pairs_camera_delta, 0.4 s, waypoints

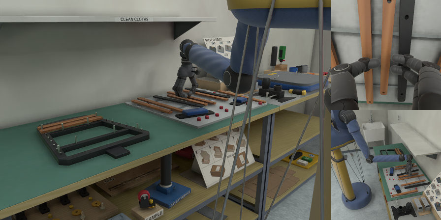R 112 -72 1656, 0 96 28, -74 19 -65, 25, tips 0 -24 159, 15 23 160, -15 23 160. Base. Camera 1199, 0 -96 -28

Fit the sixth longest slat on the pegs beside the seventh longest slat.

position x=+0 y=+12 z=+4 grip=+5 thumb thumb_x=+0 thumb_y=-2 thumb_z=+0 index index_x=+0 index_y=+3 index_z=+0 middle middle_x=+0 middle_y=+3 middle_z=+0 | base forward=+0 left=+0 turn_left=+0.0
